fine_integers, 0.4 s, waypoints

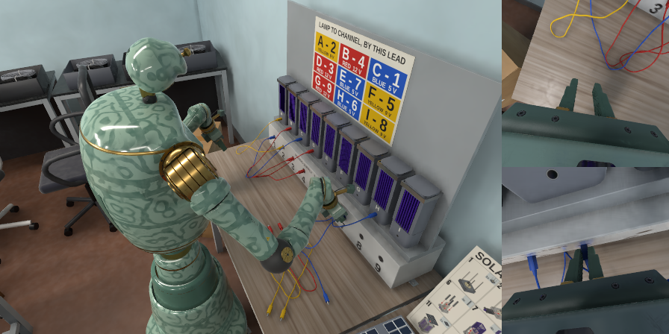R 547 -292 83, 48 -8 -88, -17 -99 0, 11. L 365 275 156, 38 0 -93, 0 -100 0, 28. Base. Camera -108 -829 981, 38 68 -63, 85 -53 -6
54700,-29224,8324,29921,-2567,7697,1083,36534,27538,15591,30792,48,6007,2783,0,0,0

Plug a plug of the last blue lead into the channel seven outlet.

54636,-29264,8276,29908,-2577,7715,2783,36492,27550,15602,30792,49,6009,2783,-3,0,0
